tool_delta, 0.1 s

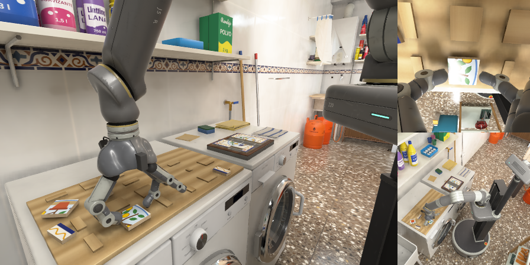R -150 288 389, 0 100 1, 66 -1 75, 53, tips 0 -39 162, 30 123 158, 0 37 164, -30 125 157. Base. Camera 324, 0 27 96, 100 1 0

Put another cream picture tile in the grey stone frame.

R500500505499500500493t500504496i500502498m500495496r500499500 B500500500
